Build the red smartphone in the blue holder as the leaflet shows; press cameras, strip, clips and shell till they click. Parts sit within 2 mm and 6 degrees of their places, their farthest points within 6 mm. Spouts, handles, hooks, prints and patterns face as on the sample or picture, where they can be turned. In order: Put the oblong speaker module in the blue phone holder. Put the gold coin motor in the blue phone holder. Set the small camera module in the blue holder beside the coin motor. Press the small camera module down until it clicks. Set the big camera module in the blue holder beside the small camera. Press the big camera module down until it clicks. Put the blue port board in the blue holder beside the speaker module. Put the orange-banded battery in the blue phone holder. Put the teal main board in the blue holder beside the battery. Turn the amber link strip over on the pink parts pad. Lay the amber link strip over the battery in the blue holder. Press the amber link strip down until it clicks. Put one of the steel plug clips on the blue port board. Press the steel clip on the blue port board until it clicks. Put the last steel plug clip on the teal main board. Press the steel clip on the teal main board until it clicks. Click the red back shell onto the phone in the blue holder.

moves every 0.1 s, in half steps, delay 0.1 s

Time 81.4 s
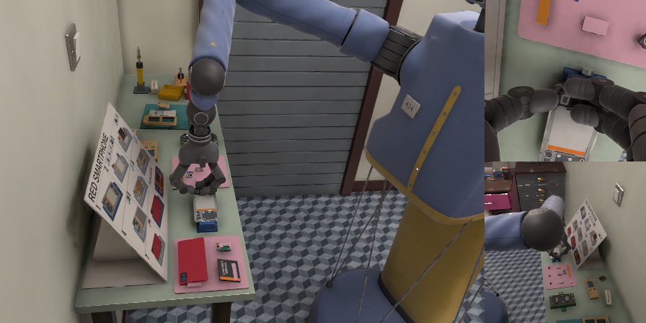C534 R479700489497600503595502531010t500480659i515509659m485517659e492573585

Rm500502500
Rt500501500
hold
hold
R503496499
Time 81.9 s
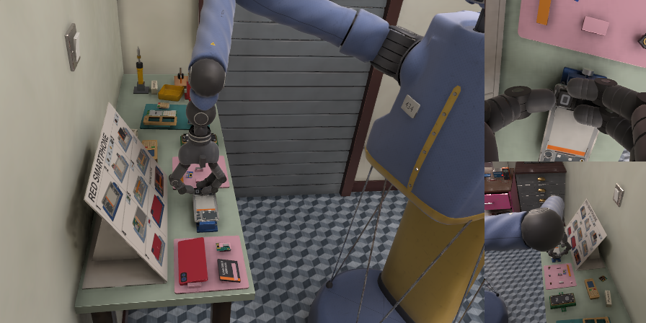C534 R479700489497600503595502531014t500479659i515511659m485520659e492573585

R504492499501500498500m500500501
R506486500i500502500m500499501
R509486499499500496500t500501500i500507500m500497500
R513490500498500493500
R516494502499500491500t500501500m500498500
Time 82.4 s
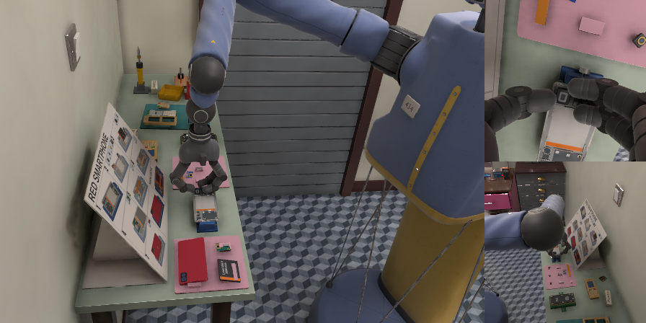C534 R480698489499600503595500531015t500479659i515513659m485519660e492572586

R516498502499500491500
R515500499498500493500
R515502501500500494500
R510502502
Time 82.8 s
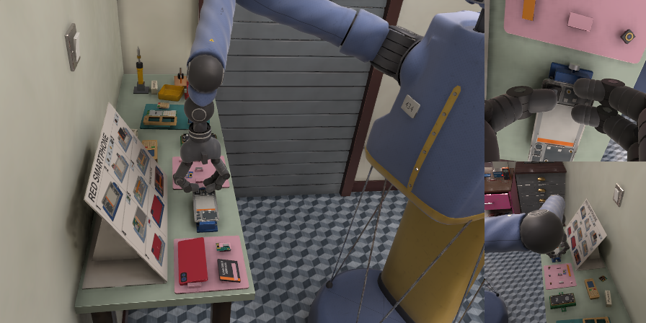C534 R483698489505600502595495531015t500480659i515518660m485518660e492574588

R506500500
hold
hold
hold
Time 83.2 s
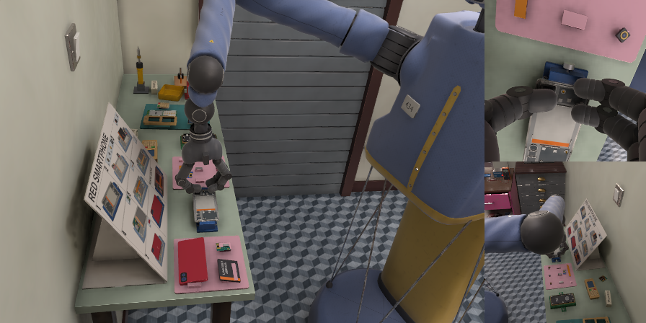C534 R485699489506600502595493531015t500480659i515518660m485518660e492574588

R503500499
hold
R503502499
R503496499
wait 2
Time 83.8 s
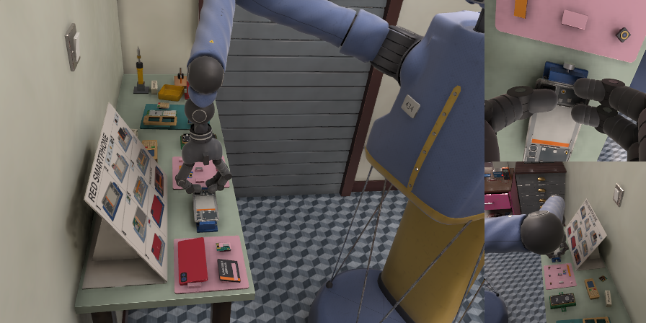C534 R485699489506600502595493531015t500480658i515518660m485518660e492574587

hold
R503498499
hold
R503492499t500502500m500499500
R502480501t500503498i500498499m500498499
R503472514500502500500t500505498i500497499m500496499
R508472537500506500500i500497499
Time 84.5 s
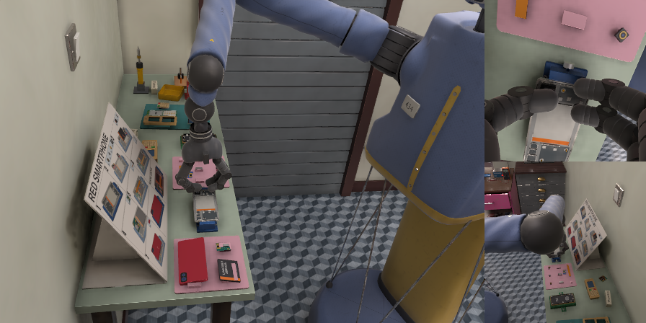C534 R484697489506600502595493531013t500482658i515518659m485517660e492573588

R511478564499512502500t500499502i500500501m500501501
R513486588499518504500t500497502
R515494604499520504500e539512608
R515498610501522503500e545512610
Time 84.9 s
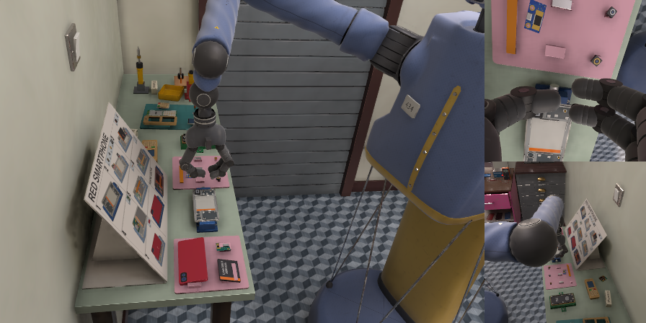C534 R486693502505600501597495522010t500483658i515516659m485516660e497573603

R515498610501522503500e550520608
R514502607501522504500e555528607
R513508592501522504500e550528591
R511520570501522503500
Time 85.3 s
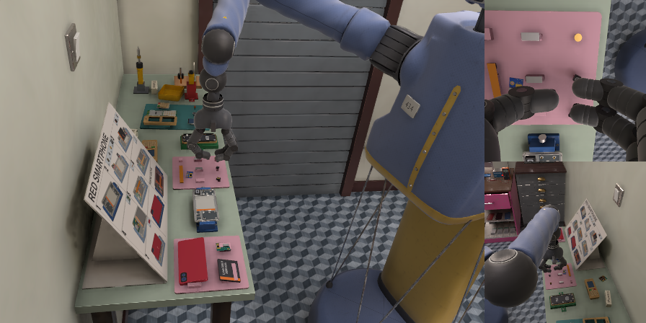C534 R489693526502600500600498506012t500482659i515516660m485517660e508577627

R508526541501520503500
R505528517501514503500
R503520503501508503500
R503508499
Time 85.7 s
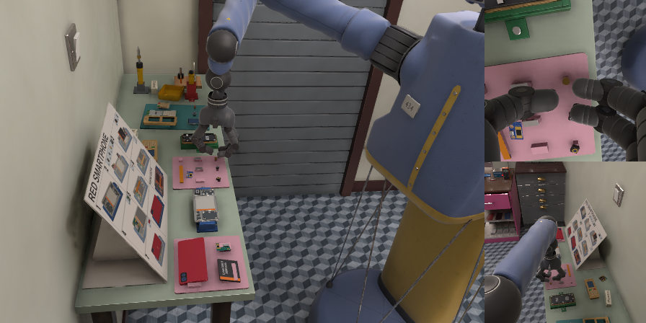C534 R490698537500600499600500493012t500482659i515516660m485517660e514582637

hold
R503496499500500500500
hold
hold
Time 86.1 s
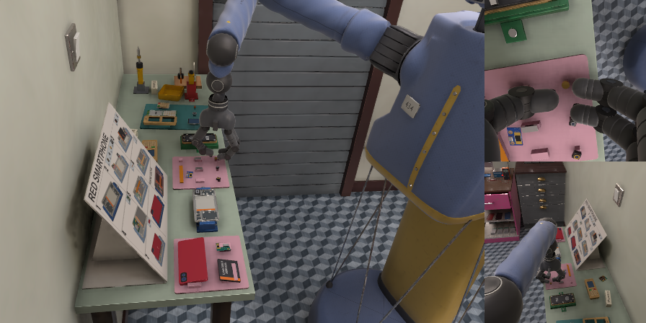C534 R490700537499600500600500491012t500482659i515516660m485517660e513583637

hold
R503504499
R503510499
R503512499
R503512499
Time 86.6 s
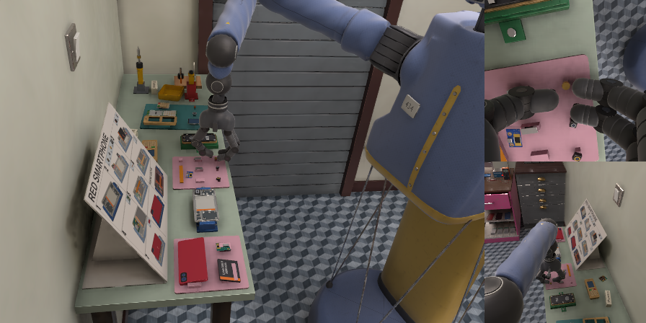C534 R490701537500600500600500491012t500482659i515516660m485517660e513583636

hold
hold
R503496499
hold
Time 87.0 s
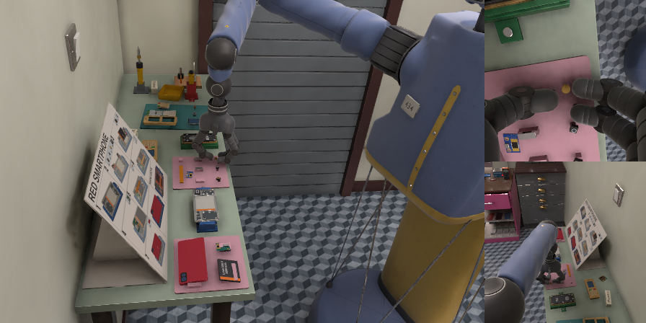C534 R490703537500600500600500491012t500482659i515516660m485517660e513584636

hold
Rt500506500i500495500m500495500
hold
Ri500495500m500495500
Rt500504500i500495500m500495500
Rt500504500i500495500m500495500
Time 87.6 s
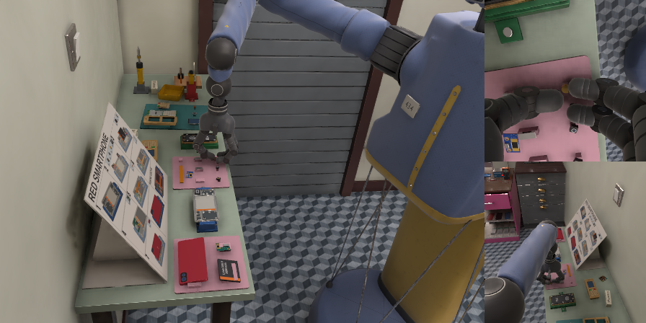C534 R490703537500600500600500491003t500487659i515512660m485512660e513584636

Rt500499500i500500499m500500499
Rt500500499i500499500m500499500
Rt500500499m500499500
hold
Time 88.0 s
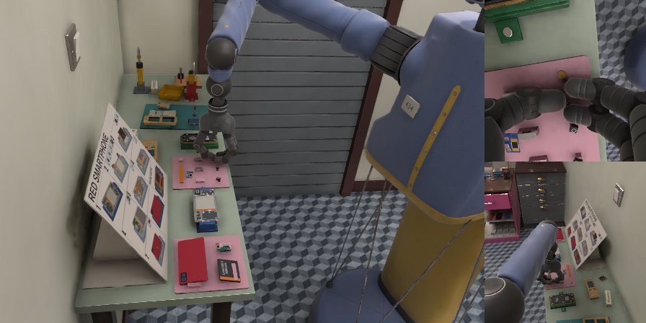C534 R490703537500600500600500491000t500488659i515509660m485509660e513584636

Rt500501500
hold
R503496499m500501500
R503494499t500497500i500504500m500504500
R503492499500498500500t500493500i500507500m500508500
R503490499501492498500t500493500i500508500m500508500
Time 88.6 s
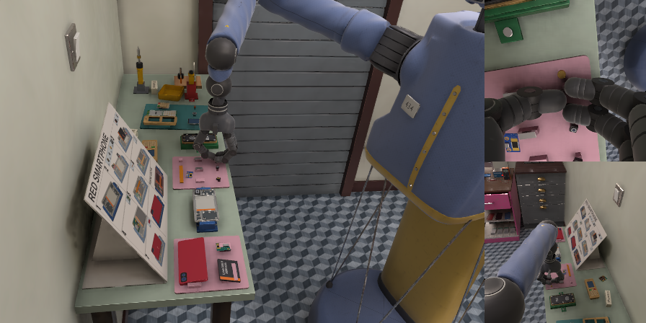C534 R490703537500600500600500491000t500490658i515508660m485508660e513584636

R503488499500482500500
R503486499500470500500e504496506
R502486501500458500500e505492504
R503484499500448500500e504490501
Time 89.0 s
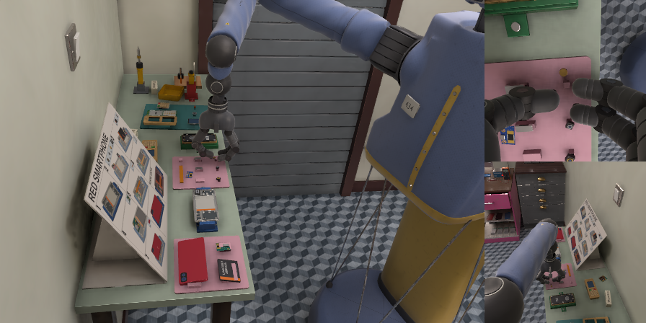C534 R490701537500600499600500504012t500482658i515516660m485517660e513583637

R503482499500440500500e505492504
R503478499500436500500
R504478501502434501500
R503478503502434501500
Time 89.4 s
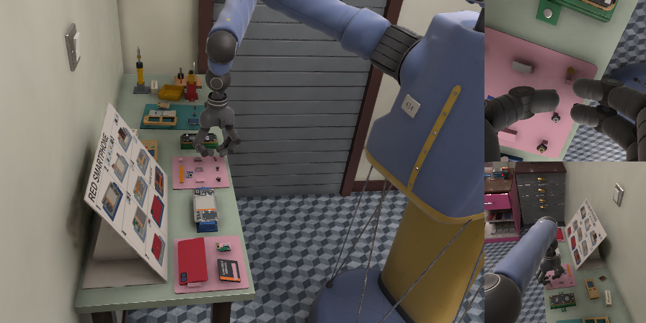C534 R490698537501600499589500546012t500482658i515517660m485517660e514581637

R502478507500432500500e512492515
R502478513500432500500e516494521
R504484518500434500500e516500521
R503496522500434500500e516504521
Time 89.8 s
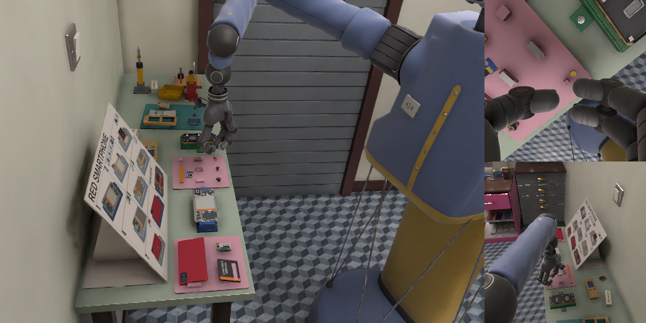C534 R490694539501600500556500583012t500482658i515517660m485517660e516579638

R501506520500432500500
R503512514502432501500
R504514508501434503500
R502516505499434502500e504508506
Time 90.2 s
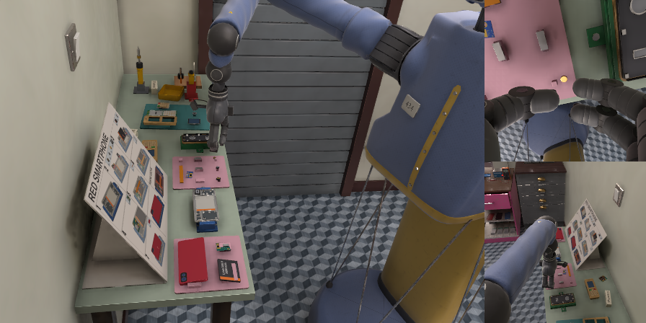C534 R491695543501600500509500600012t500482658i515517660m485517660e518580641

R501514503500434500500e501504503
R502512501500432500500e499504497
R503512499500434500500
R503510499499436502500
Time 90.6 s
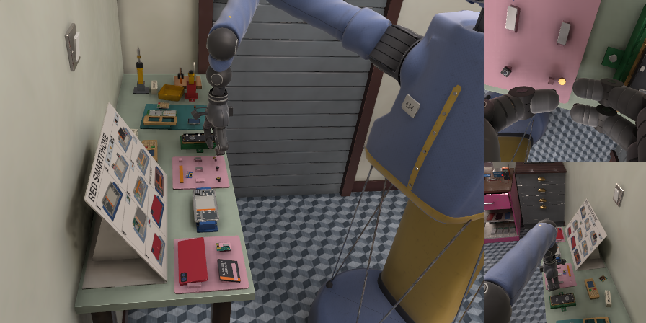C534 R490698544501600500466500594012t500482658i515517660m485517660e518580641

R503508499499442502500
R503506499502452501500
R503504499502466501500e498500499
R503502499500478500500
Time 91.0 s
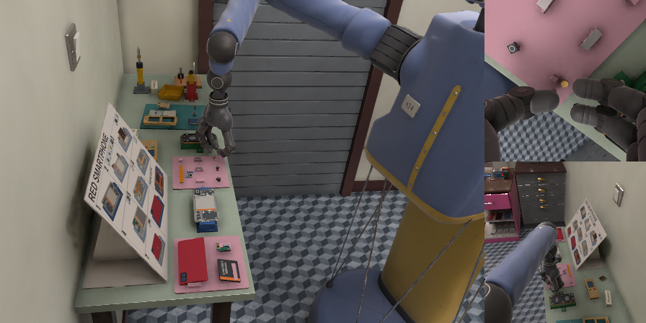C534 R491701544500600501426500567012t500482658i515517660m485517660e517581641

R503500499500488500500
hold
hold
hold
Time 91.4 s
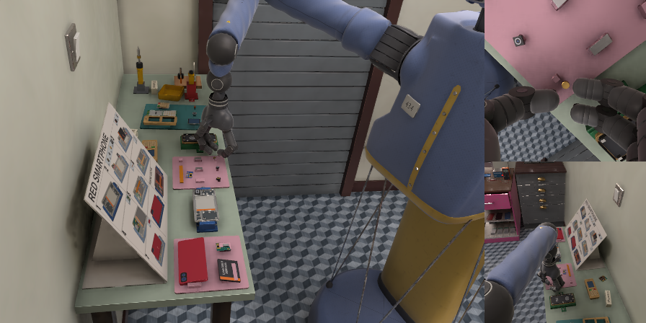C534 R491702544500600501419500558012t500482658i515517660m485517660e517581641

R503504499
R502510501
R502514501
R503512499
R503506499
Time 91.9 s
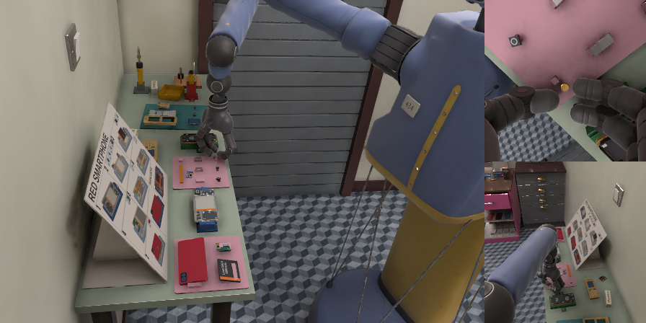C534 R490704544500600501419500558012t500482658i515517660m485517660e517582641

hold
hold
hold
R503496499498500499500
R501496498497500497500
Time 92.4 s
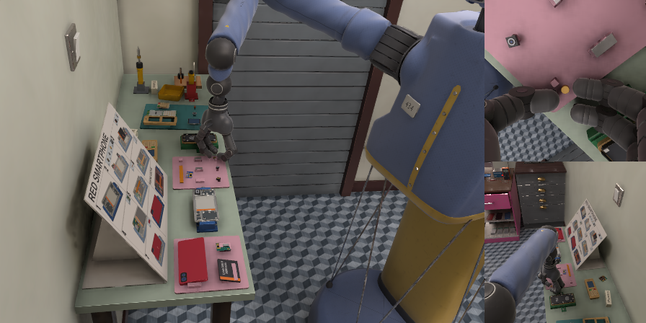C534 R491706544500600501419500558012t500482658i515517660m485517660e516583640

hold
hold
hold
hold
hold
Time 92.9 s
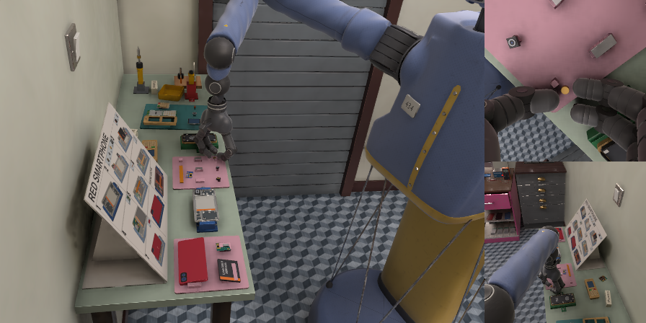C534 R490705544502600499419502558012t500482658i515517660m485517660e517583641

R504498501501500503500
R504498499502500505500
hold
R503496499
hold
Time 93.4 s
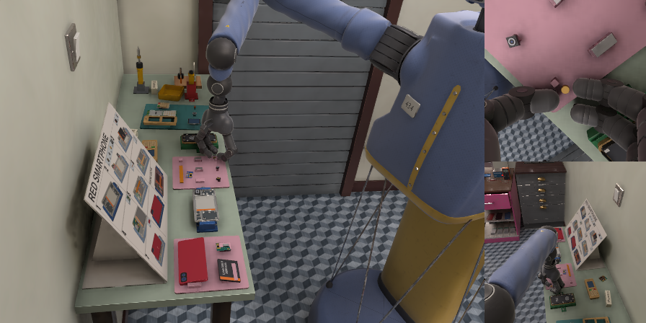C534 R491706544499600500419499558012t500482658i515517660m485517660e517583641

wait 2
Rt500505500i500495500m500495500
hold
Rt500505500i500495500m500495500
Rt500504500i500495500m500495500
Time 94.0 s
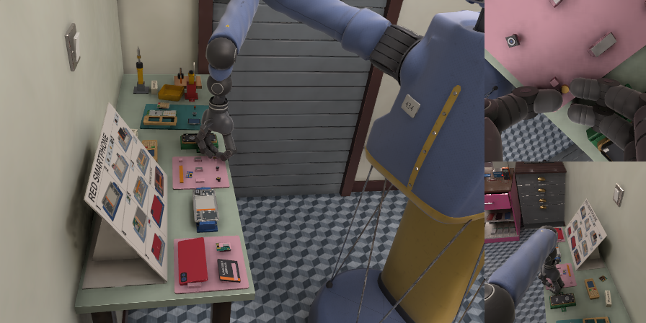C534 R490705544499600500419499558004t500486658i515513660m485513660e517583641

Ri500495500m500495500
Rt500499500i500499500m500500499
Ri500499498
Rm500502500
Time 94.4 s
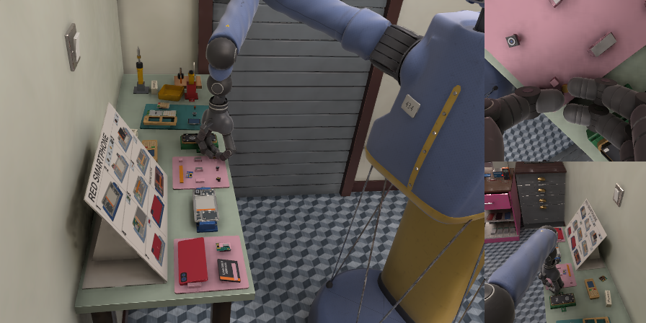C534 R490705544499600500419499558001t500487659i515511661m485509660e517583641

Rt500501499i500498499m500499500
hold
hold
R503494499
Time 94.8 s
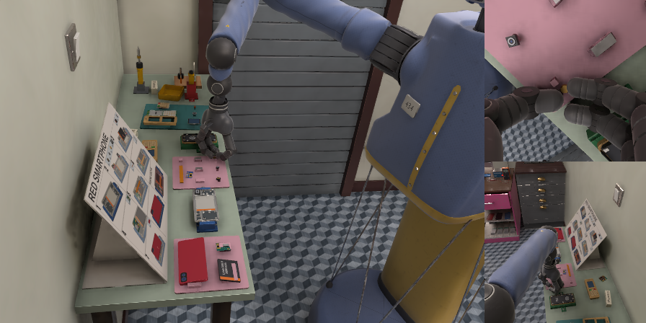C534 R490705544499600500419499558001t500486659i515511660m485510659e517583641

R503492499
R503488499
R503486499
R503486499
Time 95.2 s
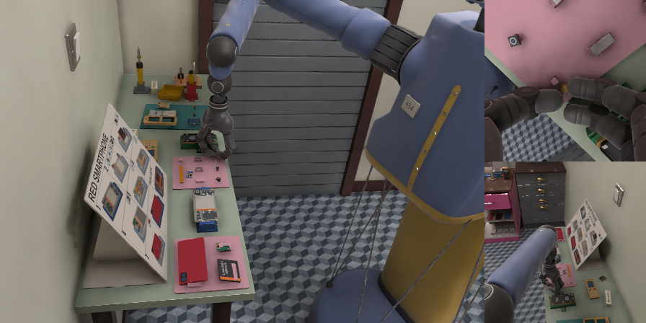C534 R490704544499600500419499558001t500486659i515511661m485509659e517583641

R503488497
R503492491e498494495
R506496483e493490489
R508498479e489496483
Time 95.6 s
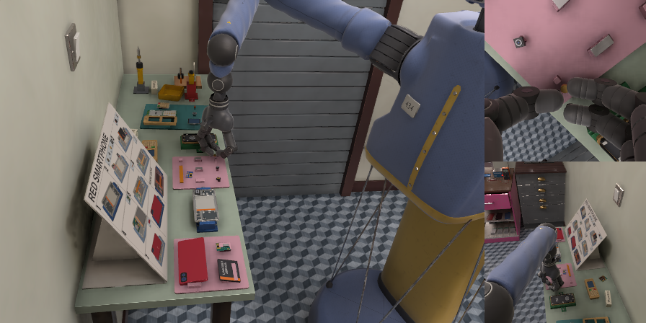C534 R491703543499600500419499558001t500486659i515511661m485509659e517581641

R507498481
R505496487
hold
hold
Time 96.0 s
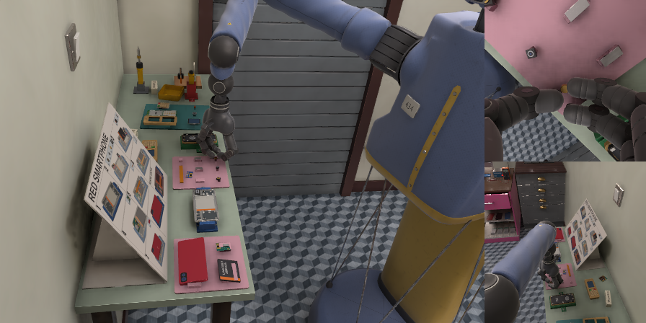C534 R492703540499600500419499558001t500486659i515511661m485509659e515580637

hold
R503500499
R503502499
hold
R503500499
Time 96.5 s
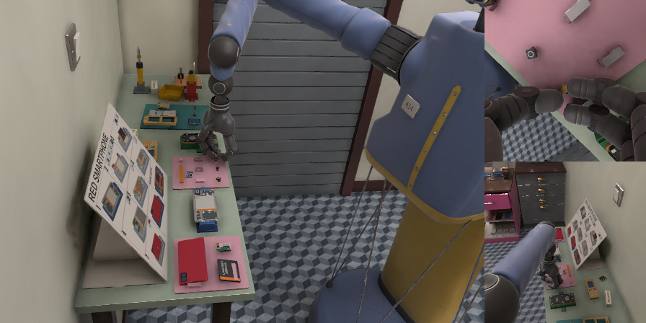C534 R492703540499600500419499558001t500486659i515511661m485509659e515580637

hold
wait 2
Rt500501500i500499499
Rt500501500i500499500
Rt500498500i500502500m500502500
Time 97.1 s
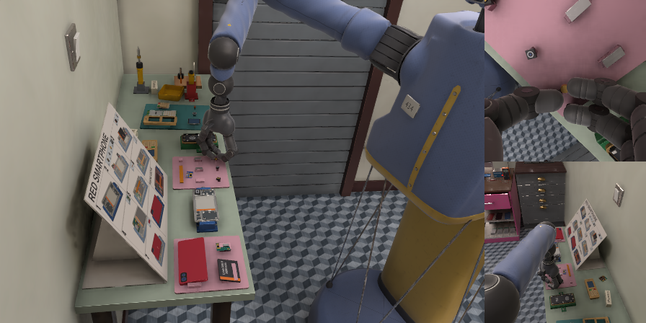C534 R492704540499600500419499558001t500486659i515511661m485509659e514581637

Rt500497500i500503500m500503500
Rt500495500i500506500m500506500
Rm500506501
hold
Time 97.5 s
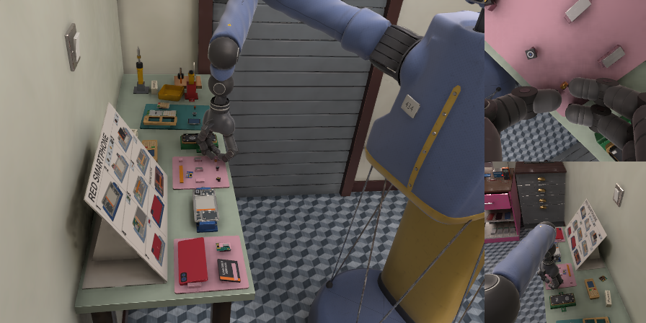C534 R492703540499600500419499558005t500485659i515513660m485511659e514581637

hold
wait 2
R503496499t500506500i500494499m500495500
R503494499500502500500
R503490499502510501500t500506500m500495500
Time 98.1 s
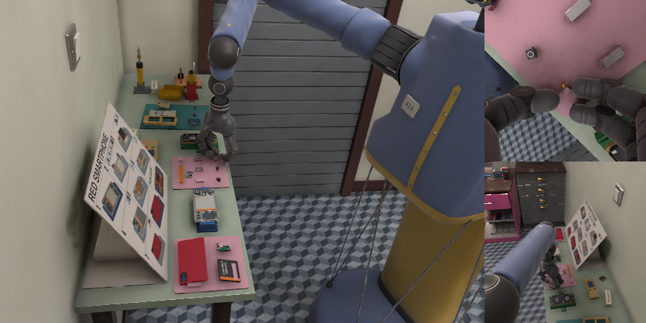C534 R492703540499600500419499558008t500484659i515514660m485514660e514580637

R504490499504522501500t500504500i500495500m500495500
R508490496504536501500t500503500i500495500m500495500
R510492495506546502500t500504500e490494486
R510496495506550502500t500503497i500497498m500497498e488494481
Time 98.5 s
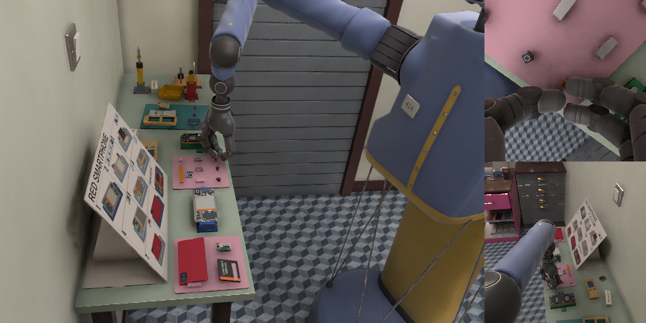C534 R492702539499600503432497574000t500490659i515508660m485508660e514580636

R511500493507552505500t500509494i500493496m500492496e485496477
R510502495507552505500t500514490i500489493m500488493e486500480
R507502498505550504500e489502483
R504502499505542504500t500508496i500494497m500493497
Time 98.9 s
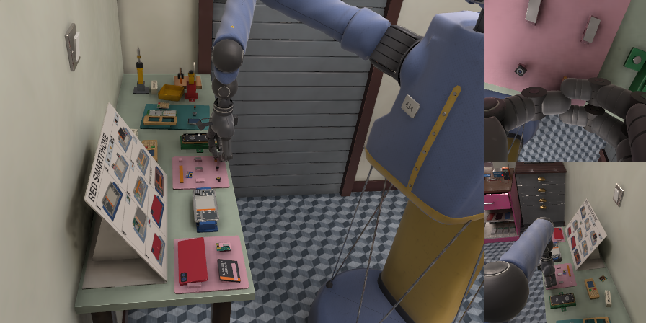C534 R494702539498600508465492593000t500495656i515504658m485504658e511578631

R503502499503530503500t500502499i500498500m500498499
R503500497502516501500t500499501i500500501m500500501
R503498499t500497502i500502502m500502501
Ri500502501m500502501
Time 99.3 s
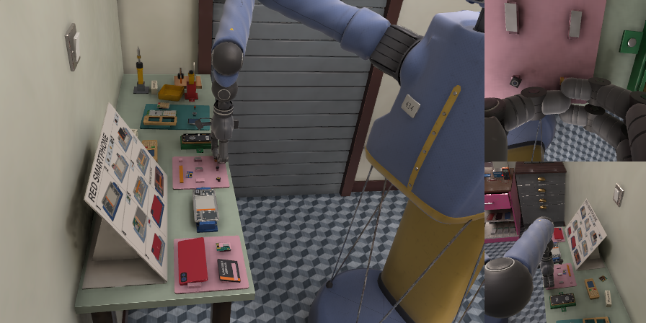C534 R494703539499599510484490598000t500493657i515505659m485505659e509578628

hold
Rt500499500
hold
Rt500501500i500499500m500499500
R503498499t500506497i500495497m500495497
R503500499t500512493i500490494m500490494
R503500499t500507496i500494497m500494497
R503500499t500502499i500498499m500498499
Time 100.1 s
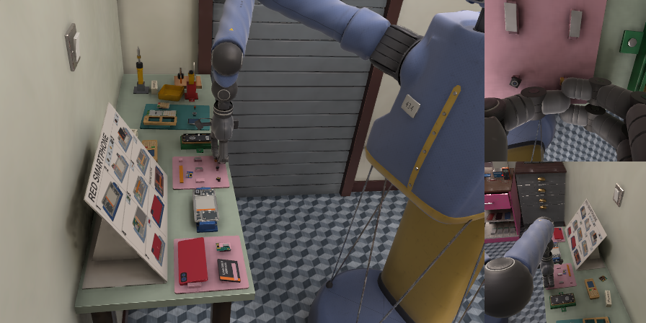C534 R494703539499599510483490598000t500494657i515505659m485505659e509578628

R503500499t500498501i500501501m500501501
R503500499t500497501i500502501m500502501
R503500499
R503498499t500499500i500501501m500501500
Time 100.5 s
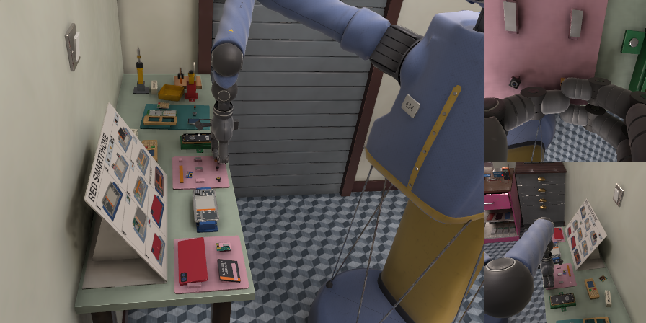C534 R494704539499599510483490598000t500493658i515505659m485506660e508579628

Rt500501500m500500499
Ri500500501
Rm500499500
hold
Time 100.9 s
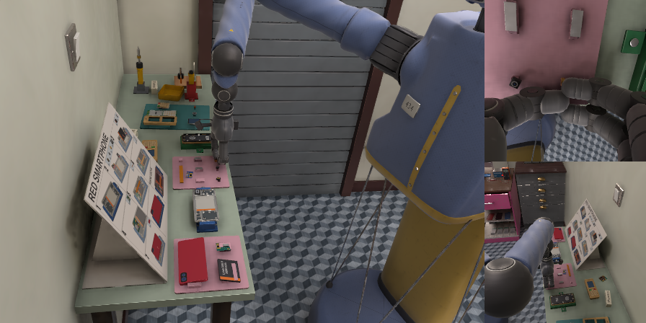C534 R494704539499599510483490598000t500493657i515505659m485506659e508579628

hold
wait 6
R503496499
hold
R501496496
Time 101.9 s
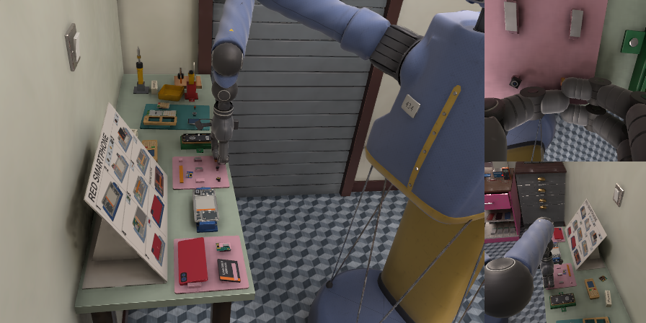C534 R494704539499599510483490598000t500492658i515506660m485506660e509578628

R502496494
R503496492
R505496493
R504496495
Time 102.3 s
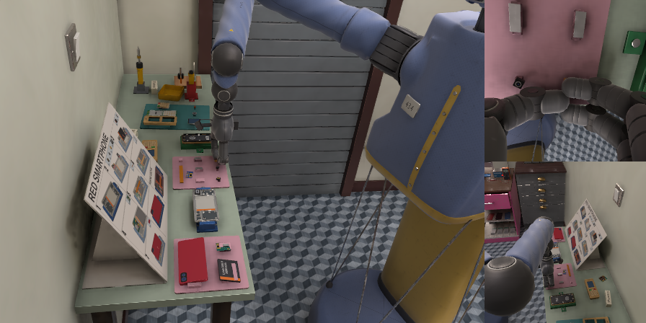C534 R494704538499599510483490598000t500492658i515506660m485506660e508578627

R504496495
R503494497
R503490497
hold
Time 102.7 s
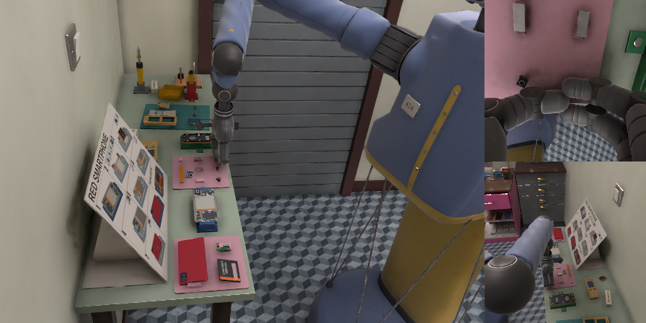C534 R495703537499599510483490598000t500492658i515506660m485506660e508578627

hold
hold
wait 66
R501496503510500491500
R502494507518500479500e473472439
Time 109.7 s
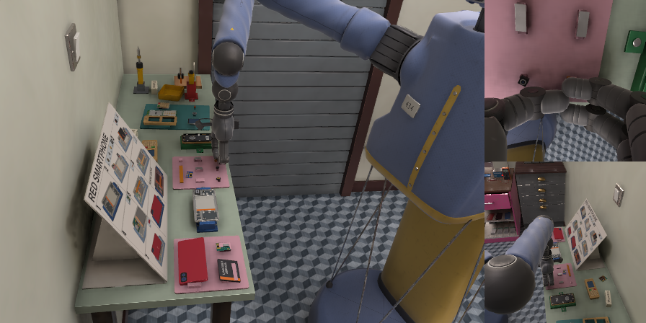C534 R495703537499599510483490598000t500492658i515506660m485506660e508578627

R500494506523502472500e469452421
R499492508520502473500e475452418
R501494504512502483500e484472450
R501496503
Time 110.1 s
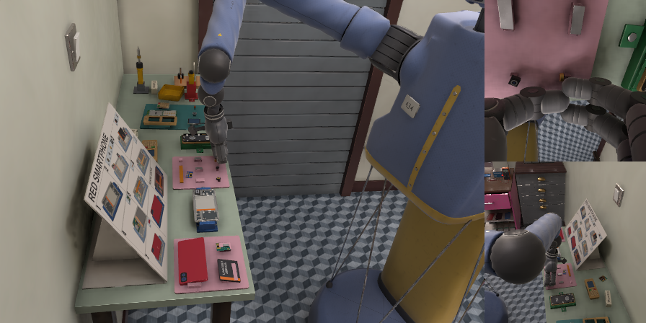C534 R495702539516596524481479596000t500492658i515506660m485506660e502569612

R503496503502500501500
hold
hold
R501498496
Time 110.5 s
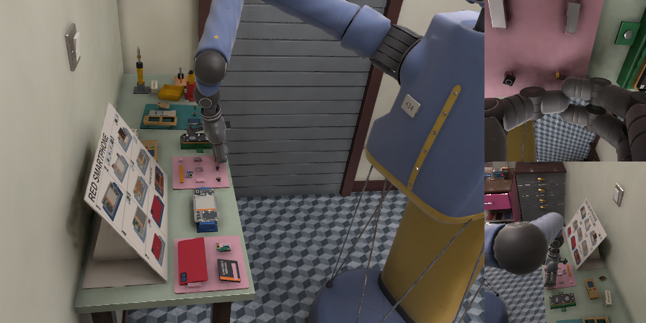C534 R495702540519595526481478596000t500492658i515506660m485506660e502568609

hold
hold
R503500497
R501502496
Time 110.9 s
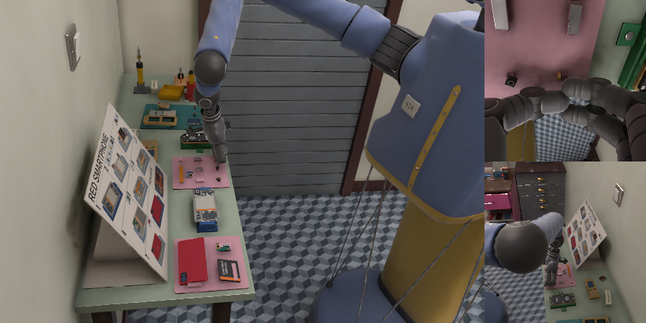C534 R495702539518595526481478596000t500492658i515506660m485506660e501568609

R501502496
R503500499
R503500499
R503500499
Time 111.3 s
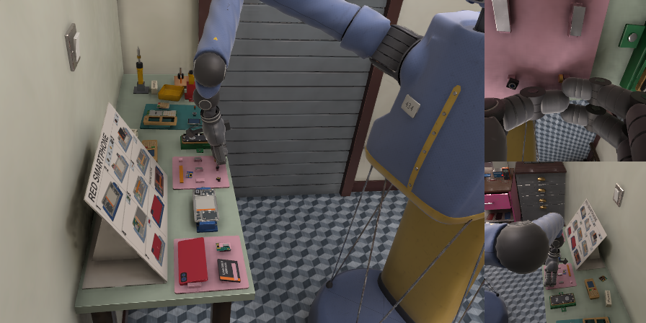C534 R495703539518595526481478596000t500492658i515506660m485506660e501568608

R503500499
R503496499
hold
hold
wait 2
